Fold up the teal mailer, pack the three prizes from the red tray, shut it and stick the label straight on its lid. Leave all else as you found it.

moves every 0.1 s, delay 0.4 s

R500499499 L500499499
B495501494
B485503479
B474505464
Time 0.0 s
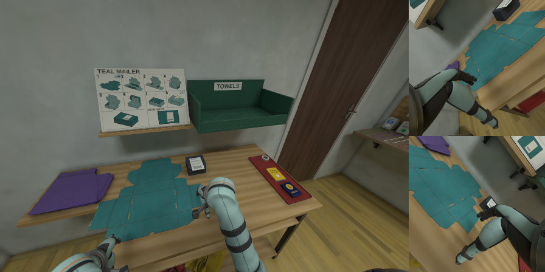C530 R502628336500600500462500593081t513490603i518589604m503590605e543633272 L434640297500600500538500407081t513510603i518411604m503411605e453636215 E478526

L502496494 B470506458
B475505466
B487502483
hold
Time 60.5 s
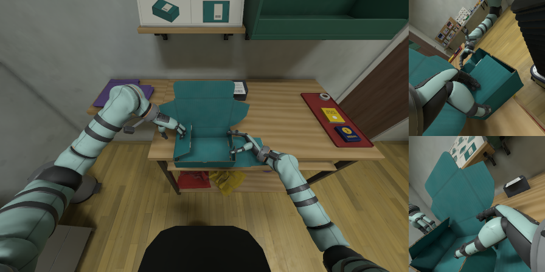C553 R526617329401513500499491600079t518494605i518585606m506586606e590622236 L471612331501600500400501499046t513490605i517432605m503430605e404594282 E500543

L503519500
L500506499m501501501
L499501499i499501500
Lm501502500
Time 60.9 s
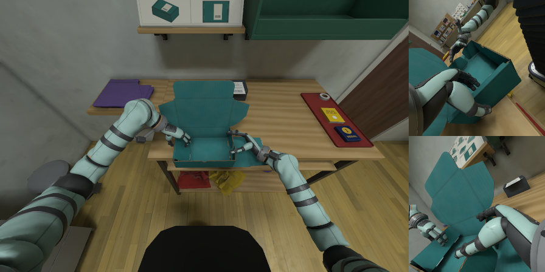C553 R526617329401513500498491600078t518495605i518585606m506586606e590622236 L474626331500600500400500499047t513490605i518430605m503431605e409602278 E500543

Li499502500
L499500499501500500500t500497500i500500499m500501500
L496499498506500500500t500495500i500499500
L493498497511500501500i500499500
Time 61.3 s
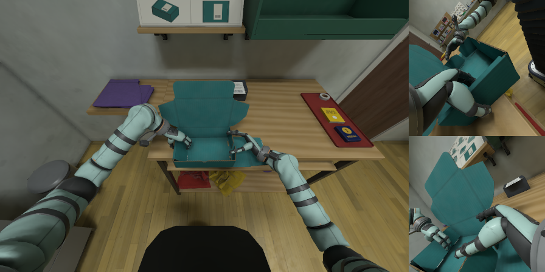C553 R527617329401513500498491600078t518495605i518585606m506586606e590622236 L474628331500600500400500499047t513490605i518431605m504431606e409603277 E500543

L493497497512500501500t500496500
L493496498511500500500t500496500m500501499
L495497498510500500500t500496500i500501500
L496498498508500500500t500496500i500501500
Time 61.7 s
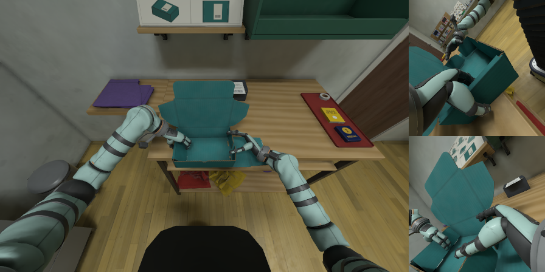C553 R526617329401513500498491600078t518495605i518585606m506586606e590622236 L472627330500600509400500499044t513486605i518429605m504430606e408605274 E500543

L498498499505500500500t499496500i500501500m500501500
Li500501500
L499498500t500497500i500501500m500501500
Lt500497500i500501500m500501500
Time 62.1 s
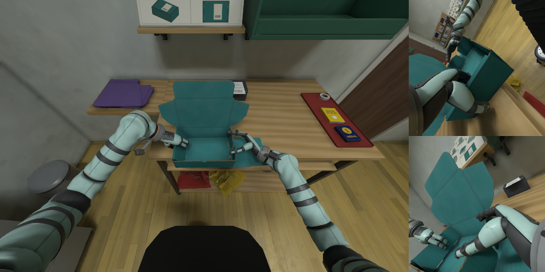C553 R526617329401513500498491600078t518495605i518585606m506586606e590622236 L470627330500597524400500499041t513482605i518428605m504429605e406608268 E500543

Lt500496500
Li500501500m500501500
L498499499501500500500t500497500
L497499499t500497500m500501500
L497498499502500500500m500501500
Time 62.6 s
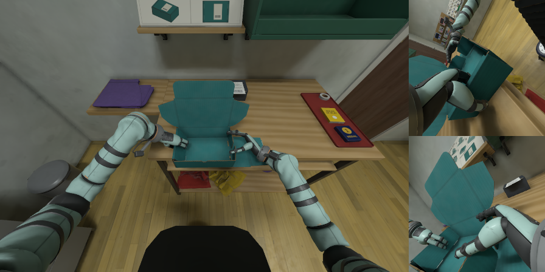C553 R526617329401513500498491600078t517495605i518585606m506586606e590622236 L470626330500597525400500499037t513477605i518427605m504428606e406608268 E500543

L497498499502500500500t500497500m500501500e502503496
L497499499502500500500t500497500i500501500m500501499
L497499499502500500500t500497500m500501499
L497498499502500500500t500497500m500501500
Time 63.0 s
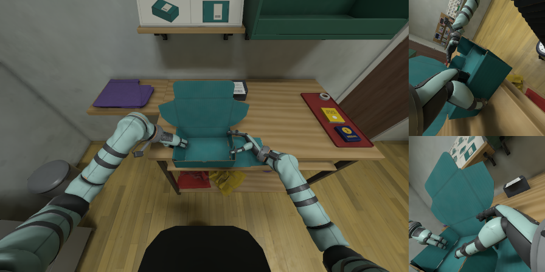C553 R526617329401513500498491600078t518495605i518585606m506586606e590622236 L470626330500596527400500499035t513473605i518426605m504427606e405608267 E500543

R499501499 L497498499502500500500t500497500m499500500
Lt500497500
Lt500496500
Lm501500500
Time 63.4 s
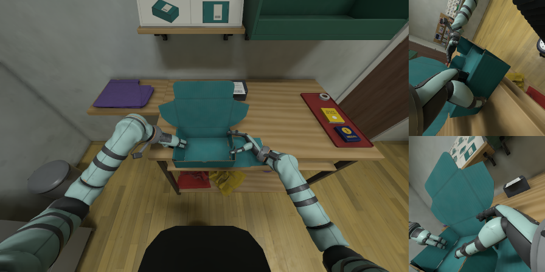C553 R526617329401513500498491600078t518495605i518585606m506586606e590622236 L469626330500595530400500499033t513470605i518424605m504426605e405610265 E500543

L499499500t500496500
L498499500500500499500t500497499i500505501m500502500
L498499499500500497500t501486493i500513500m500507499
L499499499500500497500t503475485i499523498m500512498
